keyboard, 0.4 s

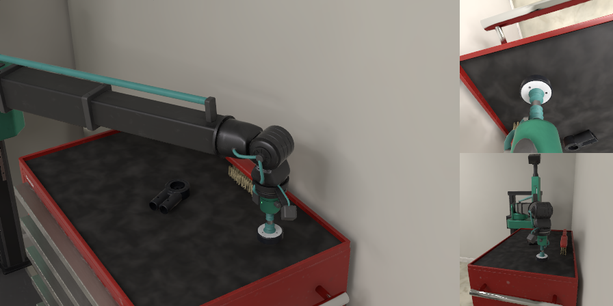R 72 937 1208, 0 100 0, -84 0 -54, 0. Camera 985, 0 53 85, 100 1 0

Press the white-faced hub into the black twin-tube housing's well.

> a56 r39 w55
